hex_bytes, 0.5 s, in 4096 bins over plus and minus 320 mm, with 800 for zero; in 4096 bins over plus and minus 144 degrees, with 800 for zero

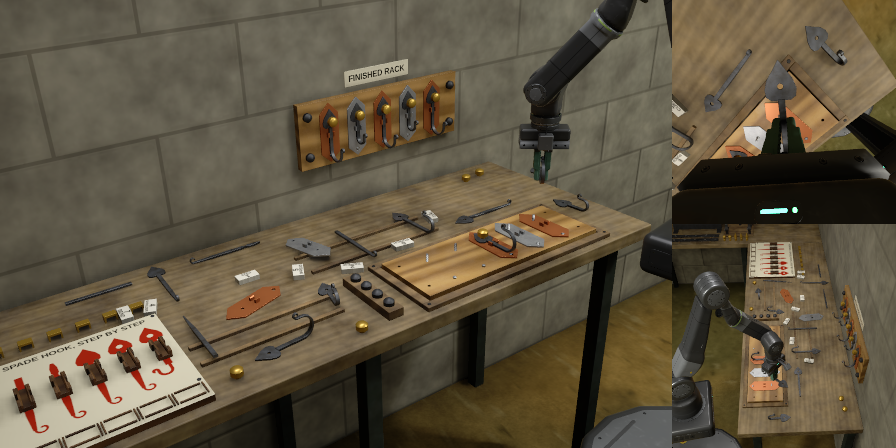R 457 641 1557, 0 100 1, 99 0 -17, 9. Base. Camera 1572, -2 43 90, 100 5 0

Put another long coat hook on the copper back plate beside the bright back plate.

66886B9407FF8015EFFF6800800800
